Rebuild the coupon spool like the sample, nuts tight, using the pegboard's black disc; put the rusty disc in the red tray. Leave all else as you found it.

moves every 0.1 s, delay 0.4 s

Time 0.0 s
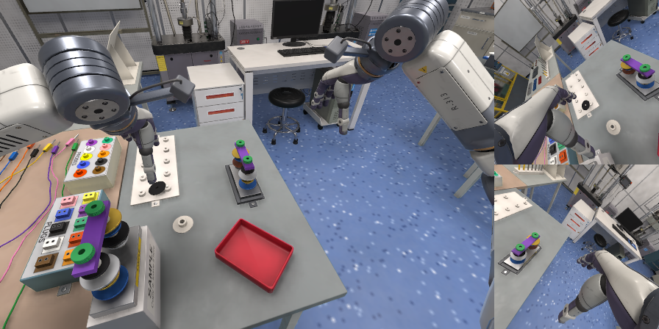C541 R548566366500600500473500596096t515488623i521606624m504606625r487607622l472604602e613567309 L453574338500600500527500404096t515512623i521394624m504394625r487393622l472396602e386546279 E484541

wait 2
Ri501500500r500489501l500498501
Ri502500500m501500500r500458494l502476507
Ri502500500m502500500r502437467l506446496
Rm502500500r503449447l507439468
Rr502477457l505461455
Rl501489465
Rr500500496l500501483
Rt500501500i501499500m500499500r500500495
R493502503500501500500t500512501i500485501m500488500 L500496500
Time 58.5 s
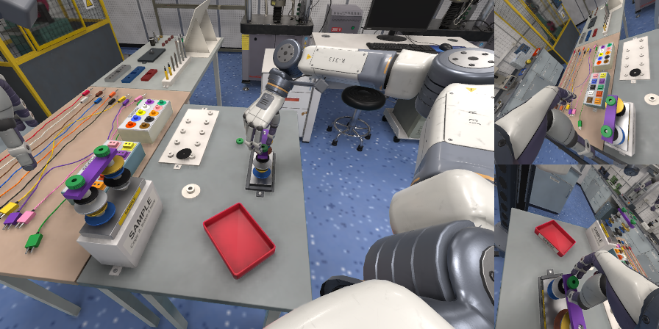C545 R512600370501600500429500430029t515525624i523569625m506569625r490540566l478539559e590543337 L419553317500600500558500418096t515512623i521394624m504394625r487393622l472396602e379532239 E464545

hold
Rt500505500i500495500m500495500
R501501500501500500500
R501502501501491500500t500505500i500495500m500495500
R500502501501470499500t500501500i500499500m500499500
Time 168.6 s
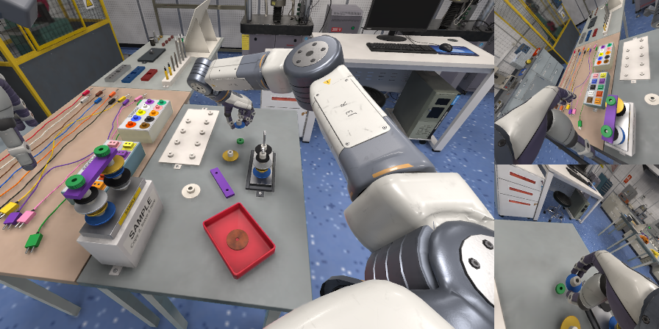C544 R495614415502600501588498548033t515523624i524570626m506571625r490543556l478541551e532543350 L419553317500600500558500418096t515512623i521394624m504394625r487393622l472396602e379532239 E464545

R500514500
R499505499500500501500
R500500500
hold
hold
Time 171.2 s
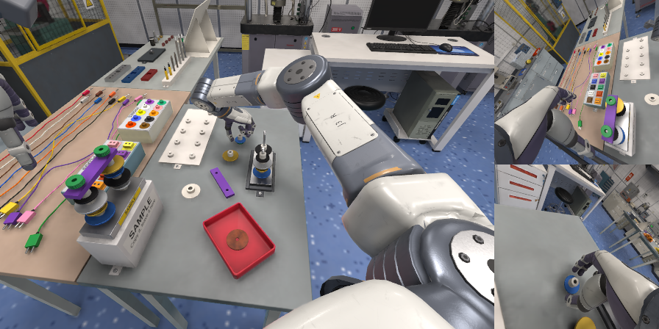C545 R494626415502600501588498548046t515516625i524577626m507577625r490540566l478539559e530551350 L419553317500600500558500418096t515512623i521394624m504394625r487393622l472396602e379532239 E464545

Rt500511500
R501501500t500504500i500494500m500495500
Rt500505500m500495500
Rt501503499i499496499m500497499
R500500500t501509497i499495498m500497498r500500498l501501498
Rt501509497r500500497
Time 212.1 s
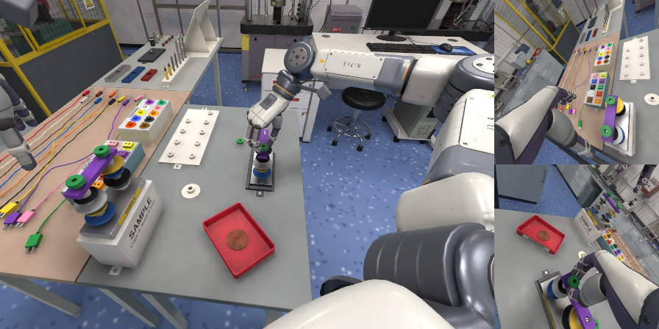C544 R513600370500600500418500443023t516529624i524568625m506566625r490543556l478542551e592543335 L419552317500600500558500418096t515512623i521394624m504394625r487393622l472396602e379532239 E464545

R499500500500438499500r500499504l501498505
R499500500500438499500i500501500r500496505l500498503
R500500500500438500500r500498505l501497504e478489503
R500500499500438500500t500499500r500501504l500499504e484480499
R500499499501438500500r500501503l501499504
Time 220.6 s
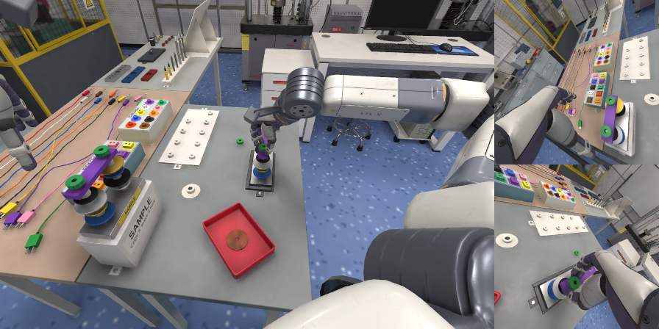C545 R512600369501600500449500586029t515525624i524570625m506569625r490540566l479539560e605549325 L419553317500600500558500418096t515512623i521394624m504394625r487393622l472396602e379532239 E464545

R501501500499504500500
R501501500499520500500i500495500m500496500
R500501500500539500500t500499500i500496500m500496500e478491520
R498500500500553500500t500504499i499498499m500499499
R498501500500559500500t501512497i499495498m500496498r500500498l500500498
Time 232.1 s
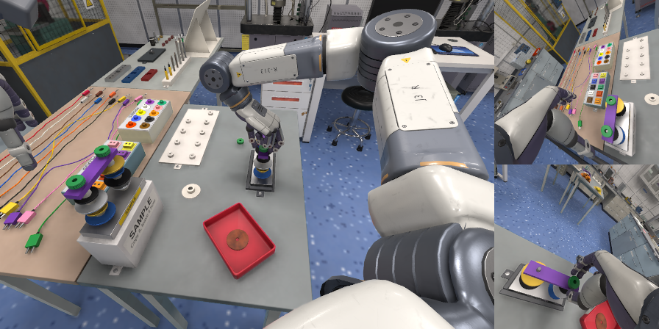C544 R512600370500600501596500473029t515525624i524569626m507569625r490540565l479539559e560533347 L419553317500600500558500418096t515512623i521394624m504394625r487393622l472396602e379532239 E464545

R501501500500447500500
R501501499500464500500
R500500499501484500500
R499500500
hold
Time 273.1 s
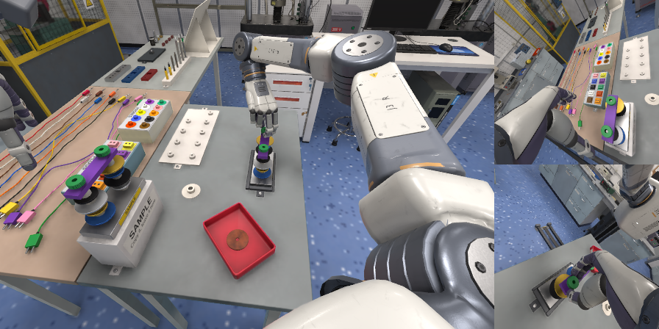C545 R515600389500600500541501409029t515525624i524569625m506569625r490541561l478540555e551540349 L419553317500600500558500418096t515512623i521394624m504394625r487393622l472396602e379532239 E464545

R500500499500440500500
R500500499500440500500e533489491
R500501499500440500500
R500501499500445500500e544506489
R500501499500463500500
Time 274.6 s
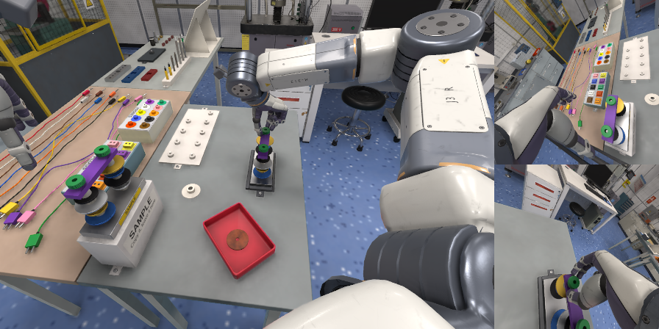C544 R515600389499600500571501571028t515526624i524569625m507568625r490540566l479539560e573532343 L419553317500600500558500418096t515512623i521394624m504394625r487393622l472396602e379532239 E464545

R499501500500561499500t503514496i498493498m500492497r500500497l500500497
R500500500500561500500t503519494i499490497m499490496l501500497
R500500500500561500500t502517495r500500497e474511506
R500500501500561500500t502517495i499490497r500500497l501501497e480507503
R500500501500561500500i498490497e487506502
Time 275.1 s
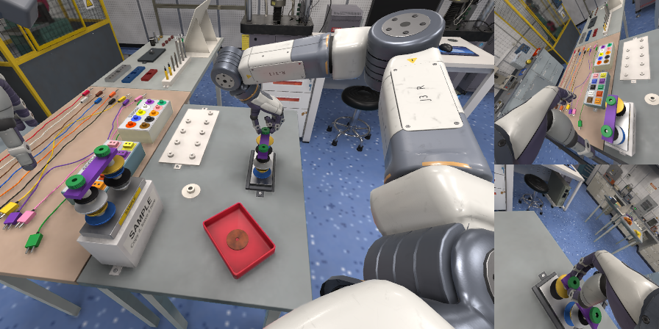C544 R515600390500600500598500520021t514529624i524565625m506565625r490540566l479539559e561533347 L419553317500600500558500418096t515512623i521394624m504394625r487393622l472396602e379532239 E464545

R500500500500561500500r500500497l500500498
R500500500500561500500t501517495r499500497l500500498
R501500500500561501500
R501500500500561501500e533503497
R501500500500561500500r500501498l500501498
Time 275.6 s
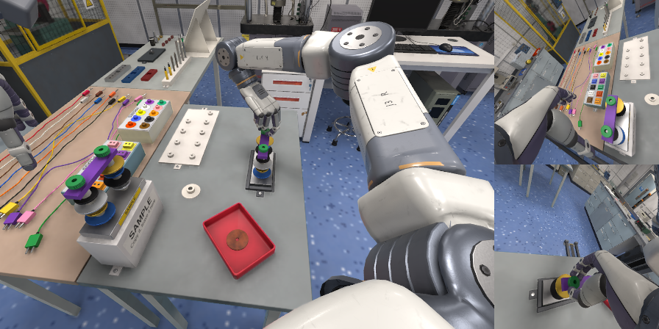C545 R515601390500600500568500426018t515531624i524564625m506563625r491540561l479540555e549538349 L419553317500600500558500418096t515512623i521394624m504394625r487393622l472396602e379532239 E464545

R500500500500561500500
R500500500500562500500
R501500500500561501500
R501500500500561500500r500502499l500501500
R500500500500549501500
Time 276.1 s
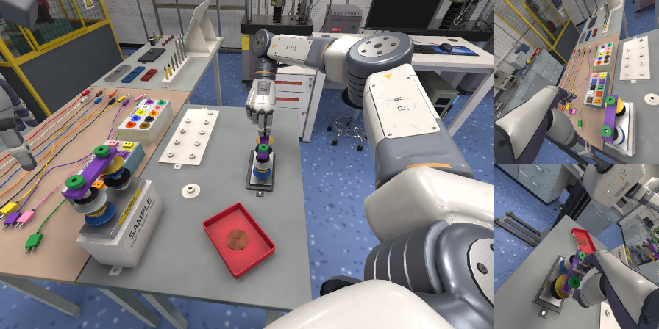C544 R515601390501600500474500404018t514531624i524564625m506563625r490540558l479540552e560541348 L419553317500600500558500418096t515512623i521394624m504394625r487393622l472396602e379532239 E464545

R500500500500528501500
hold
Rt501511497i499493498m501494498r499501500
hold
Rt501509498i499495499m500496499
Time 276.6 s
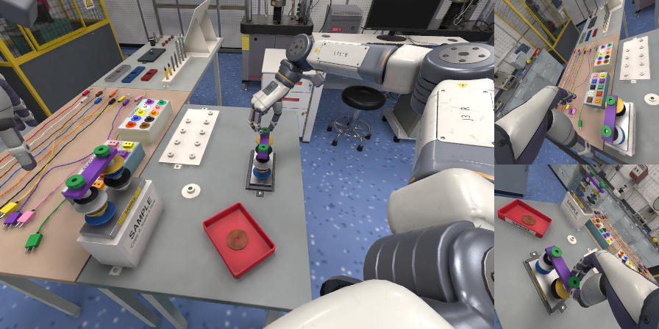C544 R515601390501600499405500469018t514531624i524564625m506563625r490542556l478541551e587542338 L419553317500600500558500418096t515512623i521394624m504394625r487393622l472396602e379532239 E464545

R500499500500497500500t500503499i499498499m499498499r501500500
R500499500500491500500t500499500i500501500m499501500
R500499501501472500500t500497500i500503500m500503500
R500498501501453500500t500496500i500504500m500504500
R499499501500440499500
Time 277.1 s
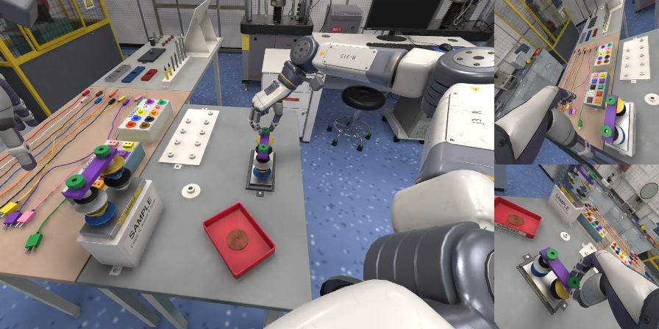C544 R515601389500600499403500477018t514530624i524564625m507564625r490543556l478542551e589542337 L419553317500600500558500418096t515512623i521394624m504394625r487393622l472396602e379532239 E464545

R498499500499437499500i500501500
R498500500499438499500r500499501l500499501
R499500499500437500500r499499502l500498504
R500500499500437500500t501499500m500501500r499498506l500499503
R499500500500437499500i500501500r500499504l501498503e464489502
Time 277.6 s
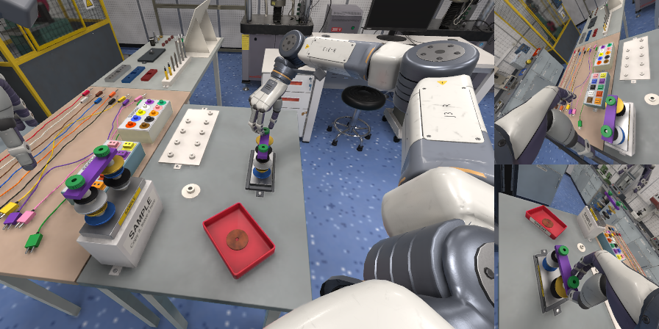C545 R515600390500600501429501430027t514526624i524568625m506568625r491543556l478542551e575542344 L419553317500600500558500418096t515512623i521394624m504394625r487393622l472396602e379532239 E464545

R499500500500436499500l501499504e473483500
R499499500501436499500r500500502
R501499500501437499500l500501503
R501500500500438499500m501500500r500500502l500500502e509482495
R500500500500438499500r500500502
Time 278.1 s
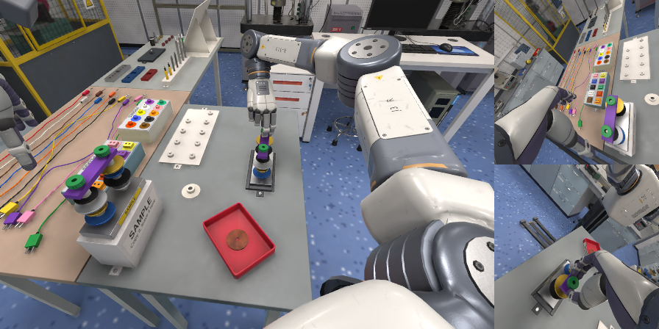C545 R515600390499600500523500403029t515525624i524569625m506569625r490541561l478540555e552541350 L419553317500600500558500418096t515512623i521394624m504394625r487393622l472396602e379532239 E464545

R500500499500438500500r500500502
R500500499500438500500r500500502
R500501499500441500500e535490490
R500501499500461500500
R500500499500483500500
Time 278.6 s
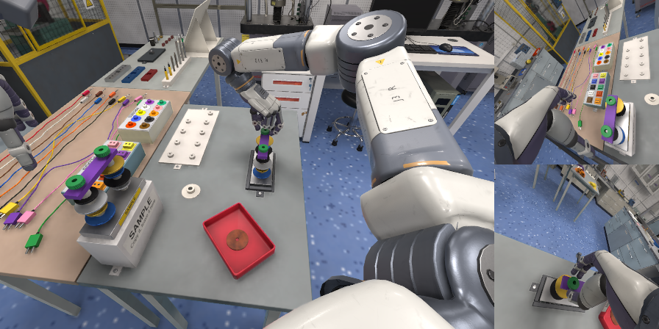C545 R515600390500600500596500472029t515525624i524570625m506569625r490541564l479539559e552533348 L419553317500600500558500418096t515512623i521394624m504394625r487393622l472396602e379532239 E464545

hold
hold
hold
hold
R500501500t500504500i500495500m500495500
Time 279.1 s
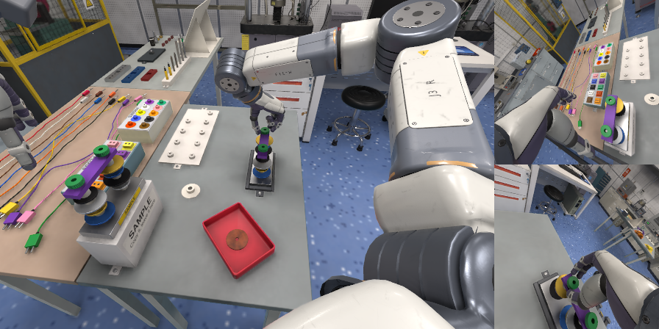C544 R515600389499600500588500547029t515525624i524570625m507569625r490541566l479539559e564529345 L419552317500600500558500418096t515512623i521394624m504394625r487393622l472396602e379532239 E464545

hold
R500502501i500495500m500495500
R500501500500504500500t500503501i499496500m500499500
R500501500500523500500t500503501
R499501501500544500500t501505499i499497499m499496499
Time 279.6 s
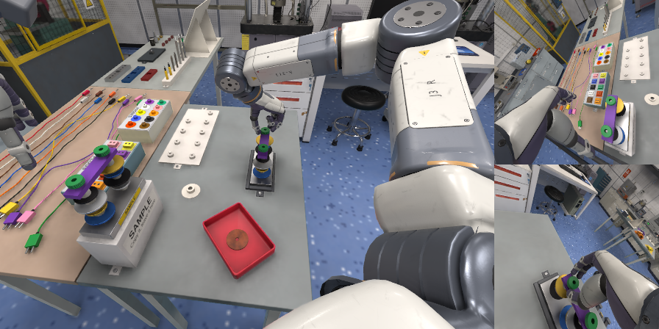C544 R515600389500600500589500547028t515525624i524569625m507568625r490541566l479539559e565529344 L419552317500600500558500418096t515512623i521394624m504394625r487393622l472396602e379532239 E464545

R499501501499558500500t501515495i499492497m499491497r500500497l501501498
R499501501499561500500t502518493i499490497m499490496
R500500501500562500500l501500497e475513506
R500500500500561500500t502519494i498488497m500488496r500500497l500500498
R500500500500561500500m500489496l500500498
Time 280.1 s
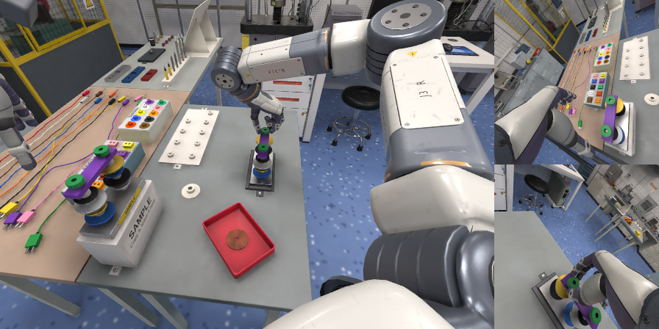C544 R515600390499600501598500521020t515529625i524564626m506565626r490541566l479539559e559530346 L419552317500600500558500418096t515512623i521394624m504394625r487393622l472396602e379532239 E464545

R500500500500561500500r500500497l500500498
R500500501500561500500t502512497i498493498m500493498r500500497l501501498
R501500501500561500500t503510497i498494498m500494498l500501498
R501501500500561500500r499501497l500501498e533503496
R501501500500561500500l500500498
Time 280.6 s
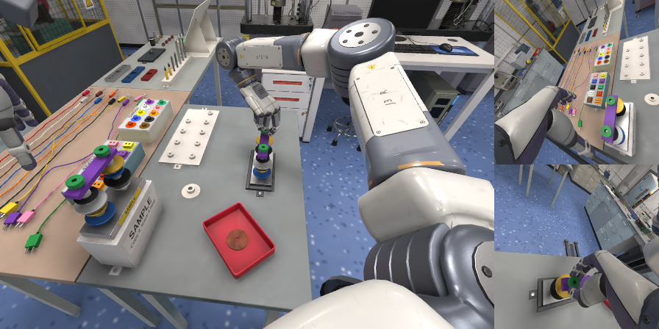C545 R515601390500600500568500427017t514531624i524563626m506563625r490541561l479539556e549537349 L419553317500600500558500418096t515512623i521394624m504394625r487393622l472396602e379532239 E464545

R501500501501562500500t505511497l500501498
R501500501500559501500t507513497m500493497r500501499
R500500501500540501500i499493498m499492497
R500500501t508513497m499491497r500501499
Rt509513497r500501499
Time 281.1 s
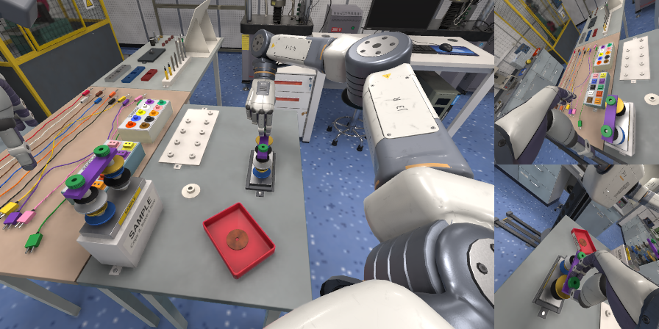C544 R515600390501600500474500404018t512530624i524562625m506564626r490541557l479541552e560541349 L419552317500600500558500418096t515512623i521394624m504394625r487393622l472396602e379532239 E464545

Rt510512497i498493498
hold
Rt505506499i499497499m500496499
R500500501501500500500t499500500i501500500m500501500
Rt499498500i500502500m500502500
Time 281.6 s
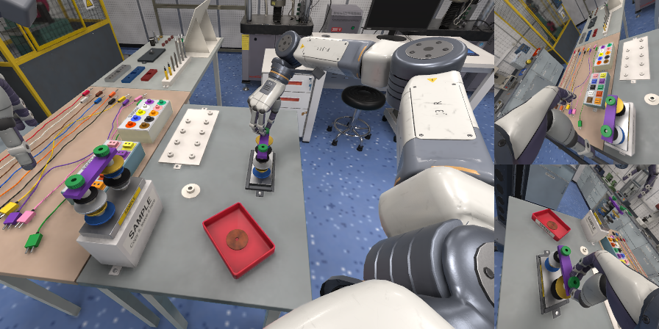C544 R515600390500600499426499432017t511531624i525562625m506564626r490542556l478541551e575541344 L419552317500600500558500418096t515512623i521394624m504394625r487393622l472396602e379532239 E464545

Rt500496500i500504500m500504500
Rt502489500i499511499m500510499r500499502l500499501
Rt503488500i499514499m500511499r500497503l501497503
Rt503491500i499510500r500498506l500498505
Ri499504500m500503500r500499504l500499503
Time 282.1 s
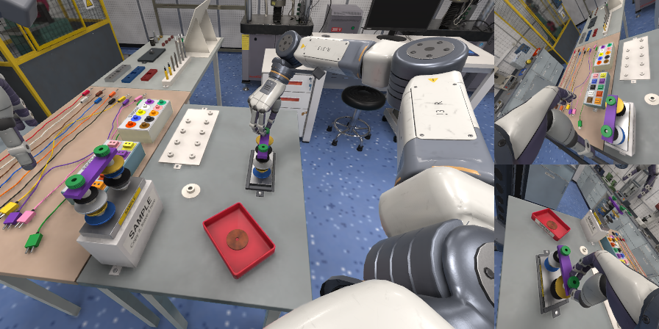C544 R515600390500600499426499432020t510529624i526564626m506566626r490543556l478541551e575541344 L419552317500600500558500418096t515512623i521394624m504394625r487393622l472396602e379532239 E464545

Rt502499500l500500502
Ri500499500r500500502l501500502
R500500500500488500500
R500499500500466500500r500500502
R499499500500447500500r500500502l500500502e449497514
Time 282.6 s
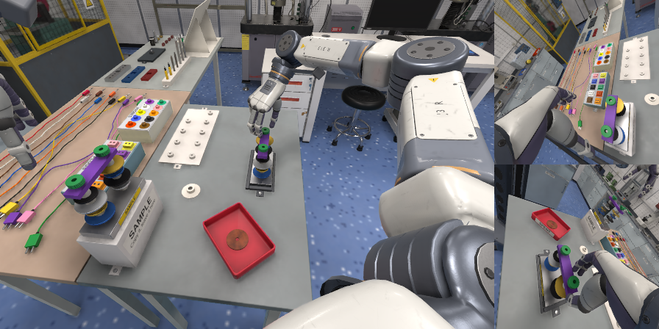C545 R515600390500600500426500432045t514517624i524578625m507577625r490540561l478539555e575541344 L419552317500600500558500418096t515512623i521394624m504394625r487393622l472396602e379532239 E464545

R498499500500438500500r500500502
R499498499500437499500r500500502l500500502
R500497499500437499500
R501497500500438499500e473489501
R500498500500437499500
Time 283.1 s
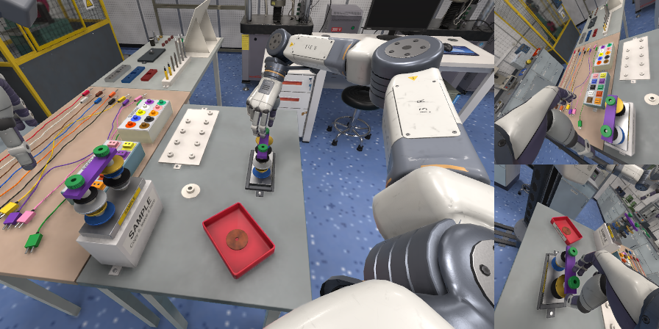C544 R515600390500600500447500415045t515517624i524577625m507577625r490540563l479539557e565541347 L419552317500600500558500418096t515512623i521394624m504394625r487393622l472396602e379532239 E464545

R500498500500437499500
R500497499500437499500e506481495
R501495500500450500500
R500491500500472500500
R500479500500496500500
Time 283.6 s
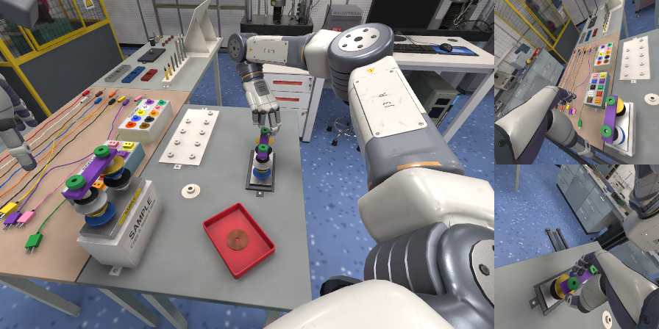C545 R515600390499600500547501411045t515517624i524577625m507577625r490540566l479539560e549537349 L419553317500600500558500418096t515512623i521394624m504394625r487393622l472396602e379532239 E464545

R500463500500513499500e491479495
R499454500500521500500e483466490
R499455500500525500500e476462487
R500467500500520500500e480472489
R500483500500511500500e488486494
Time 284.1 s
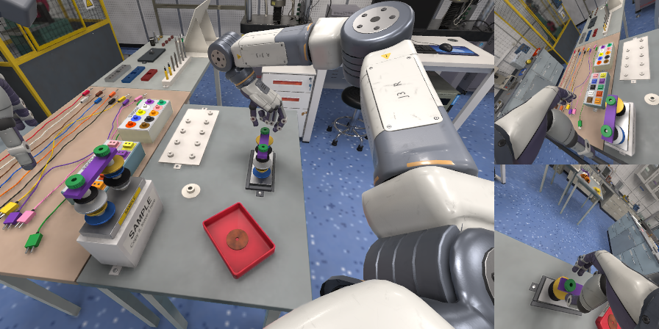C544 R515596390500600500595500469045t515517624i524577625m507577625r490540566l479539560e552530347 L419552317500600500558500418096t515512623i521394624m504394625r487393622l472396602e379532239 E464545

hold
hold
hold
hold
hold
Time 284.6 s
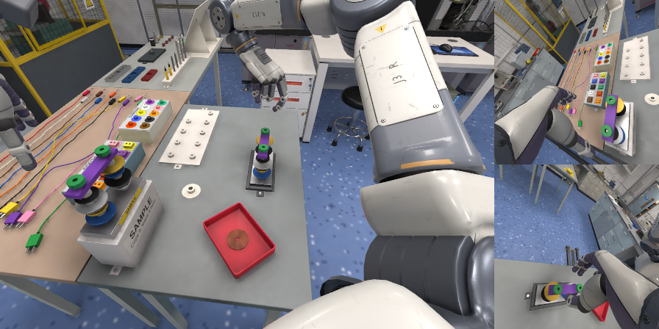C544 R515578390500600500580500440045t515517624i524577625m507577625r490540566l479539560e544517343 L419553317500600500558500418096t515512623i521394624m504394625r487393622l472396602e379532240 E464545

hold
hold
hold
hold
hold
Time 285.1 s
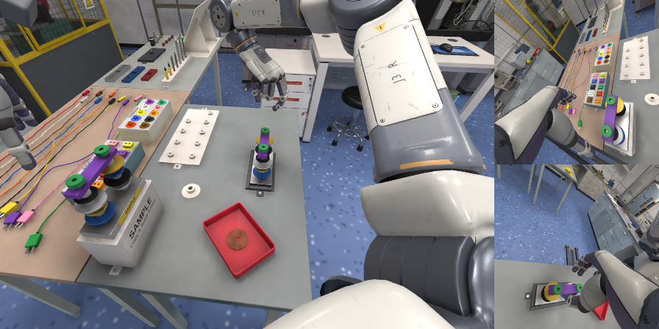C544 R515578390500600500580500440045t515517624i524577625m507577625r490540566l479539560e544517343 L419552317500600500558500418096t515512623i521394624m504394625r487393622l472396602e379532239 E464545

hold
hold
hold
hold
hold
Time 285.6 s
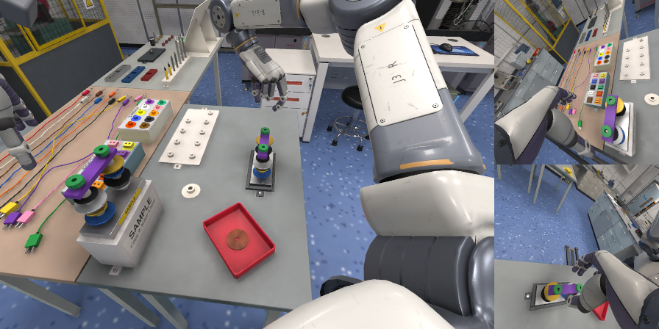C544 R515578390500600500580500440045t515517624i524577625m507577625r490540566l479539560e544517343 L419552317500600500558500418096t515512623i521394624m504394625r487393622l472396602e379532239 E464545

hold
hold
hold
hold
hold
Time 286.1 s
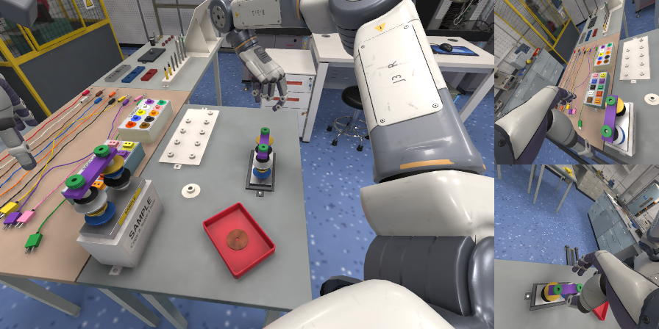C545 R515578390500600500580500440045t515517624i524577625m507577625r490540566l479539560e544517343 L419552317500600500558500418096t515512623i521394624m504394625r487393622l472396602e379532239 E464545

done
